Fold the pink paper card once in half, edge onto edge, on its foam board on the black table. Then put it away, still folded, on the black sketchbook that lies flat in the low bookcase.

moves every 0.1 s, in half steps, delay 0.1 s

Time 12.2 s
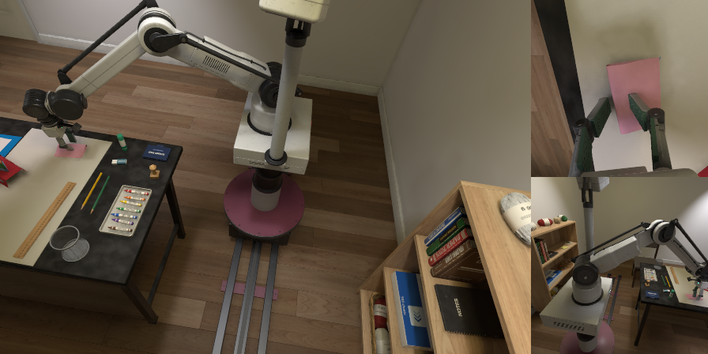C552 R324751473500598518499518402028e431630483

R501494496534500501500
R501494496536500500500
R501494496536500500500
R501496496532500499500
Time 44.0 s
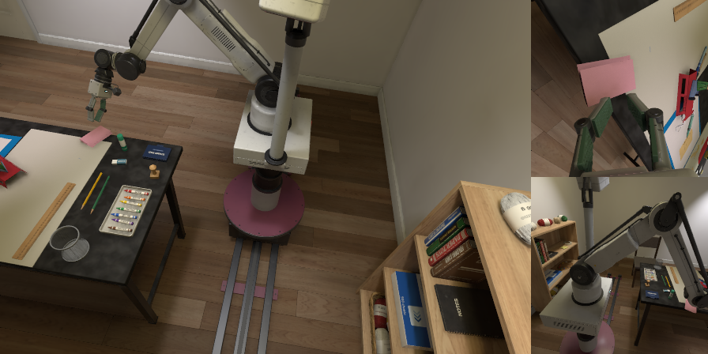C552 R343739501471575440468434432026e445609520

R524508538453500523500
R524512536452500521504
R524514536452500521500
R523518534452500521504
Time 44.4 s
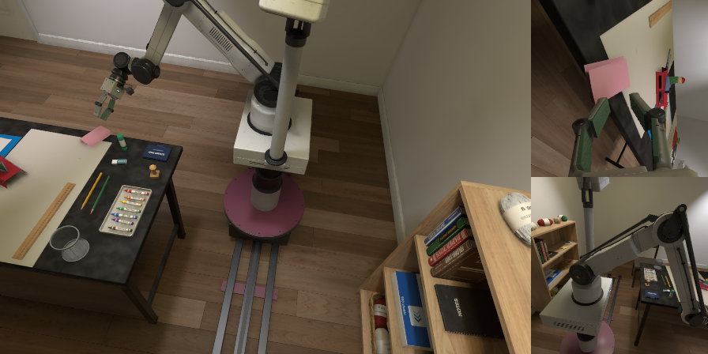C552 R347740506463553424477415452033e441617531

R522522531451500524500
R520530527451500524505
R517542519451500524500
R514554510454500521500
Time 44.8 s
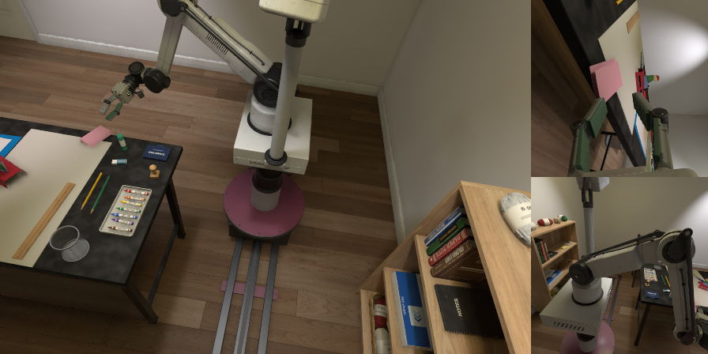C552 R350744511457527414489404476043e436631541

R505562496464500517500
R499562485474498511500
R498546482
R498526488
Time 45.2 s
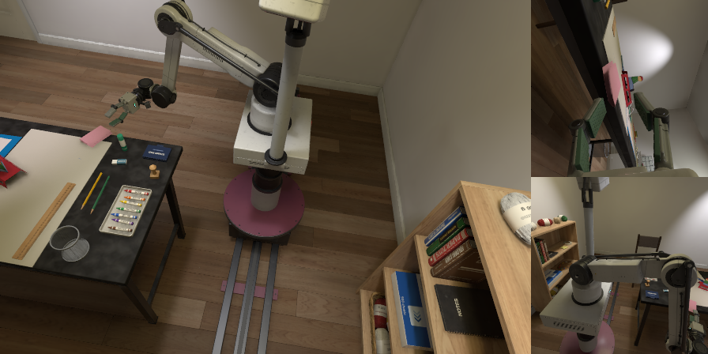C552 R352752512456503410499400497043e429652546

R501510496498500501500
hold
hold
hold
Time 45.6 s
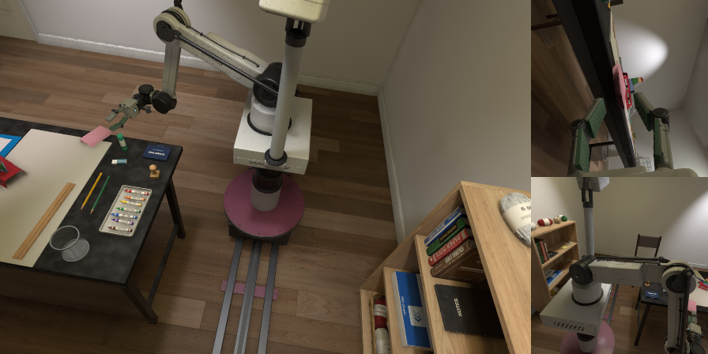C552 R352756510456500410500400500043e427656546

R494498483
R489498464500500500491
R484498450
R484498450500500500483
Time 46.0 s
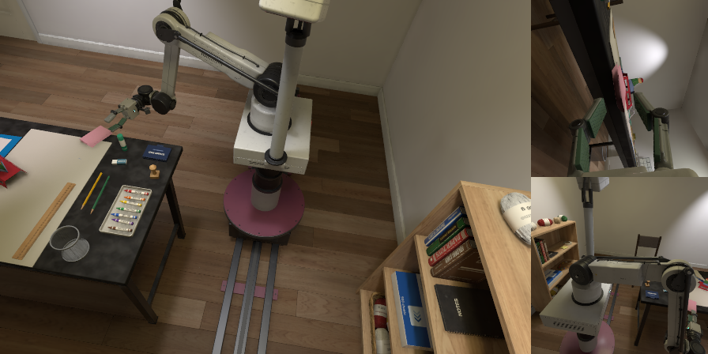C552 R351756507456500410500400500038e427656544

R489500464
R492500477500500500487
R496498489
R499498496500500500481
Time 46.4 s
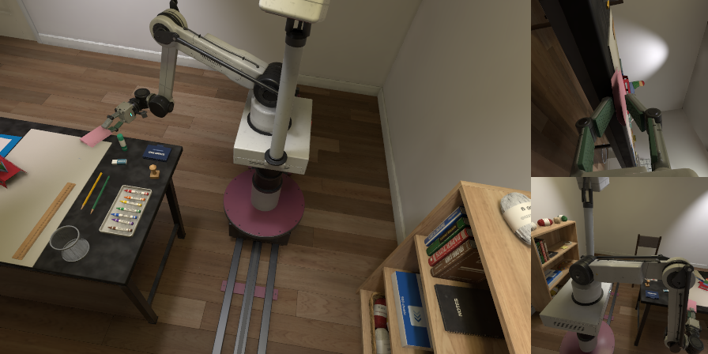C552 R349756502456500410500400500019e425656540

R500496500
R500496500
hold
hold
